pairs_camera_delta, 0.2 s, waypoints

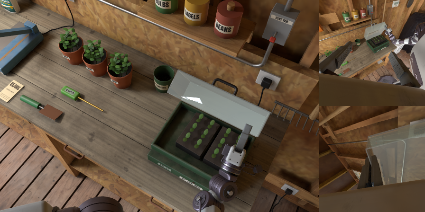R 292 55 1036, 38 -92 -2, 27 9 96, 2. L -467 38 698, 83 -16 53, 34 90 -26, 104. Camera 1237, -1 -52 -85

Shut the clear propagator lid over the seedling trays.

R: position x=-12 y=+20 z=+0 rotation rx=+4.6 ry=+2.5 rz=-1.0 grip=-2 | L: position x=+0 y=+0 z=+0 rotation rx=+0.1 ry=+0.1 rz=+0.0
